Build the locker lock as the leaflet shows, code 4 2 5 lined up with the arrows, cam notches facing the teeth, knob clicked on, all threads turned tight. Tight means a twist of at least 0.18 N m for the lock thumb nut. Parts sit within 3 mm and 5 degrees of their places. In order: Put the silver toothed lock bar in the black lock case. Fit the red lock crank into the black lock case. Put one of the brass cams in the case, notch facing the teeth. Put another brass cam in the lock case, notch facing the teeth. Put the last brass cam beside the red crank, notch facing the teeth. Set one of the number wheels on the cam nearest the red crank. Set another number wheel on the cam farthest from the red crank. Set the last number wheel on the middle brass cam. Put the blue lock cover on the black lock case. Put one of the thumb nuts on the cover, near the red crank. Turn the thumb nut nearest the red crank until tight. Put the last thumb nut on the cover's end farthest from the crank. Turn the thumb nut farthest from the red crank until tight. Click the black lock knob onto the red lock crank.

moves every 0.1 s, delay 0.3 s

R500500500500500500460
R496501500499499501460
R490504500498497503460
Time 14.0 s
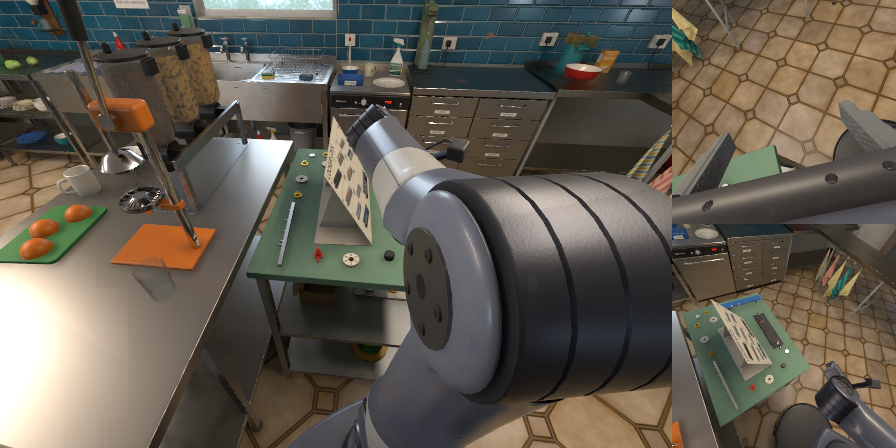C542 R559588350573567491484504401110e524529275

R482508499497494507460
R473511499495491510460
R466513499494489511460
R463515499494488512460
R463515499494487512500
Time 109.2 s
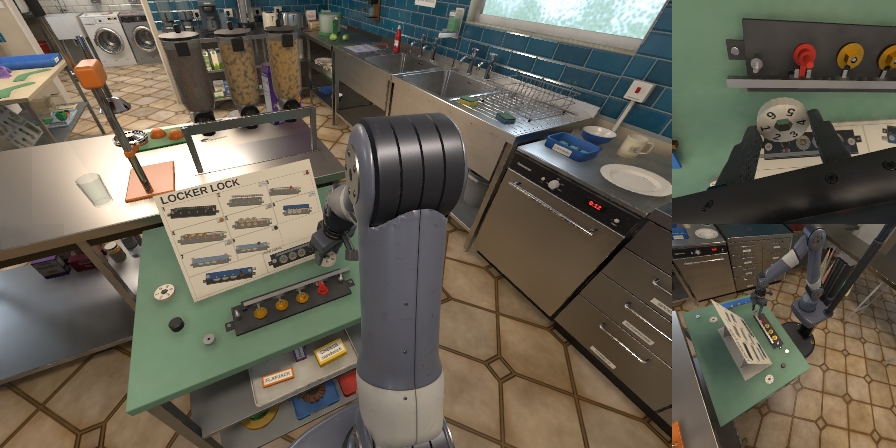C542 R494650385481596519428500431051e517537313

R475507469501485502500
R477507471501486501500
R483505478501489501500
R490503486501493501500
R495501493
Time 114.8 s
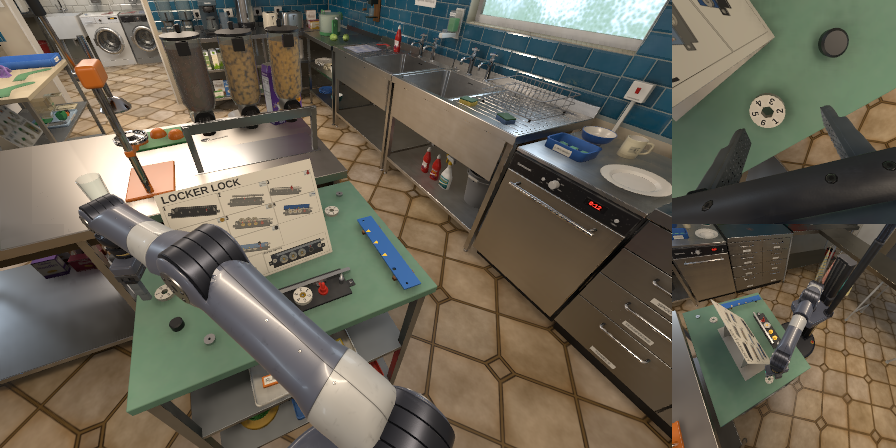C542 R383654366500600499511499401076e454585322

hold
hold
hold
hold
R501498499
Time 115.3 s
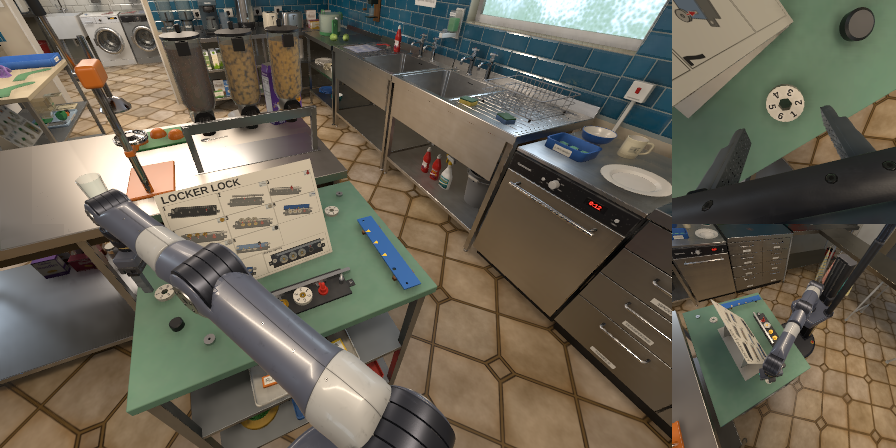C542 R381656371500600499508499400076e452596325

R502498499
R502498499
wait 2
R502506499
R502513499
R502520498501500501500
R502524498501499501500
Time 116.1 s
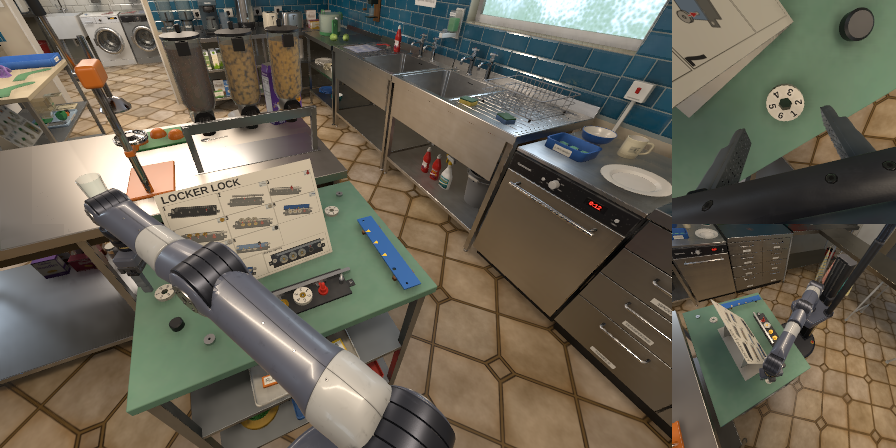C542 R381655371500600499508499400076e452595325

R502522498
R501519499
R501514499
R501510499
R501505499
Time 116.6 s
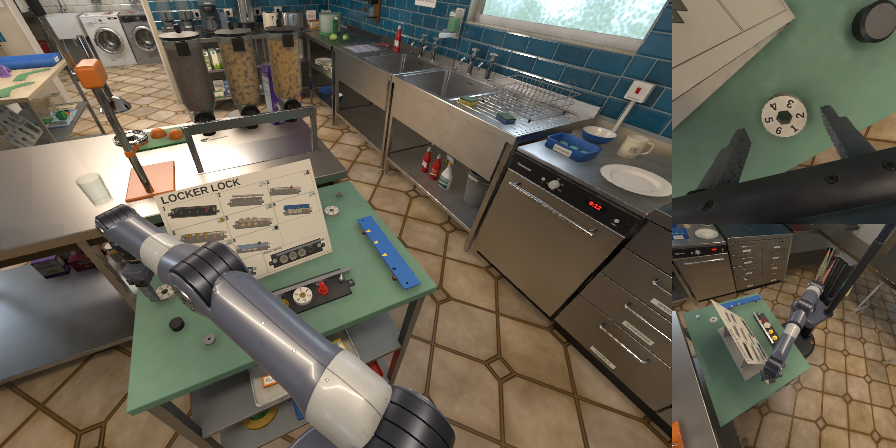C542 R382665371500600500509500400076e452595325

hold
hold
R502499500500500500460
R502499500500500500460
R501499500500500500460
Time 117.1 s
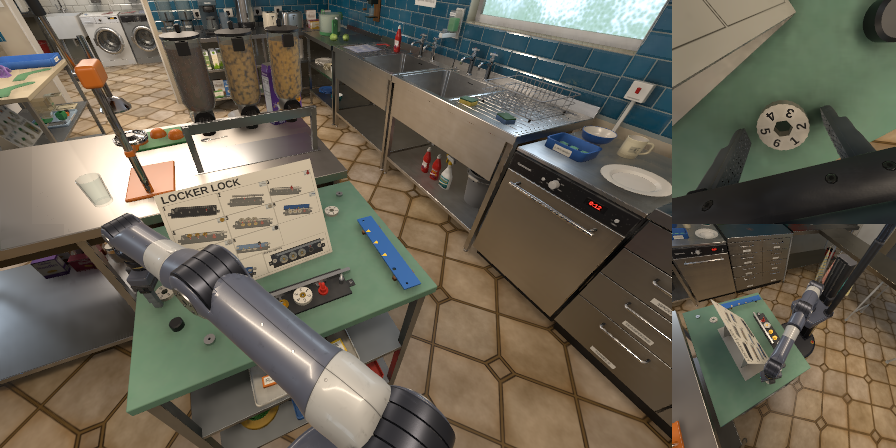C542 R382672370500600500509500400076e451597325

R501499499500500500460
R501499499500500500460
R501499500500500500490
R501498500500500500490
R502490500500500500490
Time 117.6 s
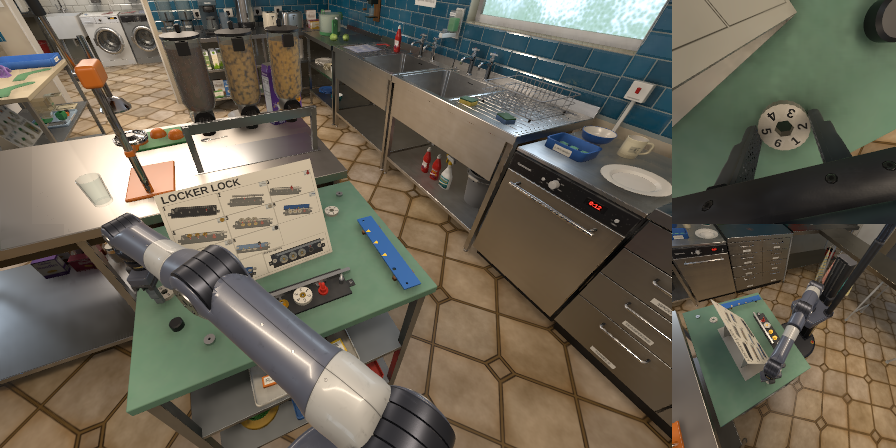C542 R382672370500600500509500400051e451597325

R501479499
R501465498500501501500
R500458497500503500500
R500466491500510500500
R499482485500516500500
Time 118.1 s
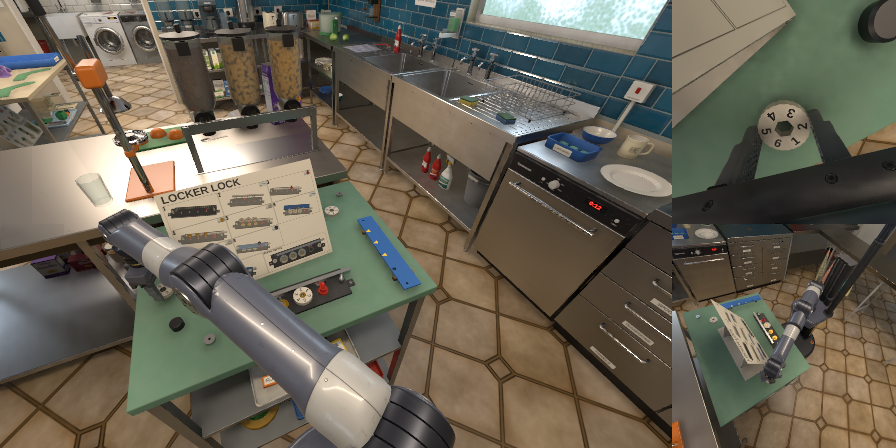C542 R382667370500600500509500400051e452596325

R501490483500518500500
R505494484500518500500
R512494485500519500500
R519494486500519500500
R526495488500518500500
